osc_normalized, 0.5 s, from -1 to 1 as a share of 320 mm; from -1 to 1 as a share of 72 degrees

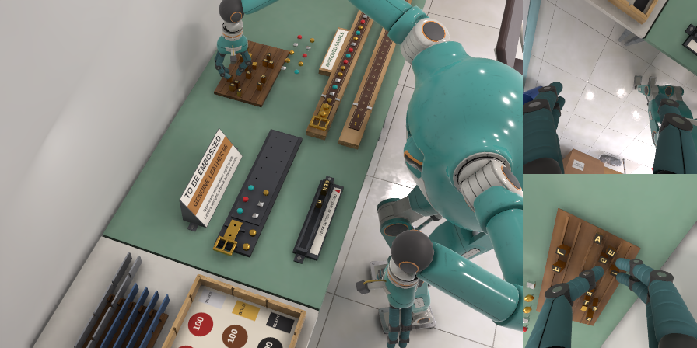R 600 -398 74, 3 0 -100, 100 4 3, 17, tips 0 -17 145, 12 16 146, -12 17 146. L 330 479 235, 0 0 -100, 0 -100 0, 126, tips 0 75 145, 12 -74 147, -12 -74 147. Base. Camera 634 978 1394, -5 -60 -80, -100 9 0

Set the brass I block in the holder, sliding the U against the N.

[0.022, -0.043, -0.042, -0.003, -0.002, -0.046, 0.74, 0.000, 0.000, 0.000, 0.000, 0.000, 0.000, 0.000, 0.000, 0.000, 0.000, 0.000, 0.000, 0.000, 0.000, 0.000, -1.00, 0.000, 0.000, 0.000, 0.000, 0.000, 0.000, 0.000, 0.000, 0.000, 0.000, 0.000, 0.000]
